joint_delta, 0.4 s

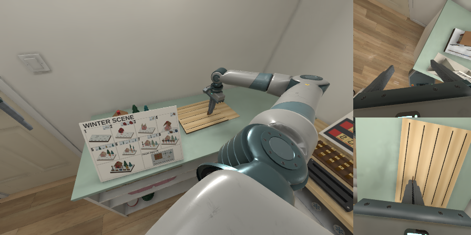R joints 104 101 -112 104 85 -82 -62, 363 -678 80, 0 -1 -100, 91 -41 0, 3. L joints 105 27 -91 79 102 -98 58, 684 160 308, -1 1 -100, 9 -100 -1, 128. Torso joints 699. Base. Head -47 44. Camera 111 -63 627, 49 -52 -70, -73 -68 0

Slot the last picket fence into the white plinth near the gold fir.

R475369501522523527635497 L500501500501500500501500 E501500
